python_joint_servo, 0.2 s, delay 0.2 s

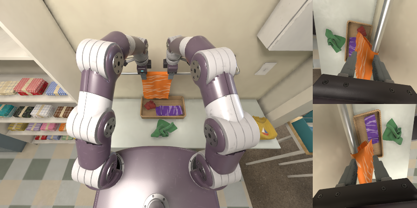R joints -14 23 29 65 -4 51 -74, 563 -82 524, 22 -1 -98, -98 0 -22, 40. L joints -14 34 4 83 -5 45 -73, 564 73 520, 24 0 -97, 97 0 24, 40. Torso joints 995. Base. Head 0 57. Camera 12 0 1057, 54 0 -84, 0 -100 0
right.servo_j([-0.237, 0.397, 0.512, 1.134, -0.076, 0.883, -1.290])
right.gripper.move(0.040)
left.servo_j([-0.250, 0.600, 0.073, 1.455, -0.080, 0.779, -1.268])
left.gripper.move(0.040)
torso.move(0.995)
base.move(0.000, 0.000, 0.000)
head.move(0.002, 1.001)

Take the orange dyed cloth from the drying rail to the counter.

right.servo_j([-0.234, 0.419, 0.504, 1.116, -0.075, 0.888, -1.294])
left.servo_j([-0.249, 0.614, 0.073, 1.442, -0.079, 0.780, -1.269])
